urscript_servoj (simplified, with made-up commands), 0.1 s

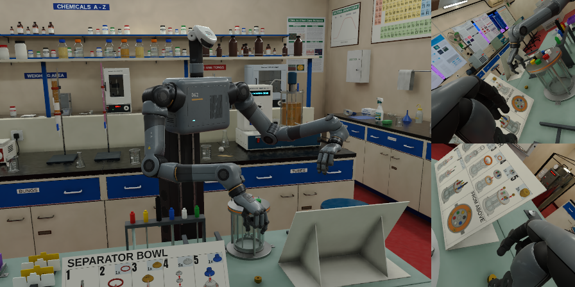R joints 10 16 -27 95 9 -60 17, 577 -130 165, 0 1 -100, 96 27 1, 23, tips 17 19 124, 26 73 125, 6 44 75, -13 40 66. L joints 7 37 15 94 91 -91 -68, 510 341 281, 12 -33 -94, -31 88 -35, 33, tips 17 -22 123, 26 -71 124, 6 -71 124, -13 -40 67. Torso joints 828. Base. Camera 1495 -996 730, -78 59 -20, 61 79 -2
right: servoj([0.1765, 0.2796, -0.4662, 1.6611, 0.1600, -1.0511, 0.2936])
right: rq_move(195)
right: set_thumb([0.017, 0.019, 0.124])
right: set_index([0.026, 0.073, 0.125])
right: set_middle([0.006, 0.044, 0.075])
right: set_ring([-0.013, 0.040, 0.066])
left: servoj([0.1227, 0.6469, 0.2611, 1.6335, 1.5874, -1.5840, -1.1931])
left: rq_move(169)
left: set_thumb([0.017, -0.022, 0.123])
left: set_index([0.026, -0.071, 0.124])
left: set_middle([0.006, -0.071, 0.124])
left: set_ring([-0.013, -0.040, 0.067])
set_torso([0.828])
set_base([0.000, 0.000, 0.0000])

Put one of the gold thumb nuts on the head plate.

right: servoj([0.2346, 0.2257, -0.4392, 1.4411, 0.0723, -0.9389, 0.3864])
right: set_index([0.025, 0.073, 0.125])
right: set_ring([-0.013, 0.040, 0.067])
left: servoj([0.1239, 0.6469, 0.2606, 1.6315, 1.5876, -1.5843, -1.1935])
left: rq_move(168)
left: set_index([0.025, -0.071, 0.124])
left: set_ring([-0.013, -0.040, 0.066])
set_base([0.000, 0.000, -0.0002])
